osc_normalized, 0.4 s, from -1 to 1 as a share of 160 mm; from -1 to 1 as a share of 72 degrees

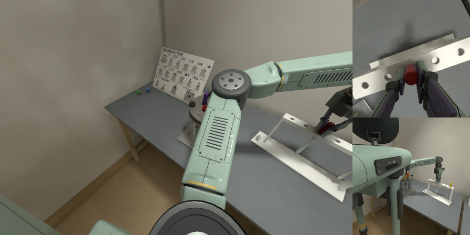R 716 -354 991, 11 -13 -99, -76 -65 0, 17. Base. Head 22 45. Camera 232 30 1351, 66 26 -70, 37 -93 0

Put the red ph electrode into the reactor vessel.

[0.000, 0.000, 0.060, 0.000, 0.000, 0.000, 1.00, 0.000, 0.000, 0.000, 0.000, 0.000]
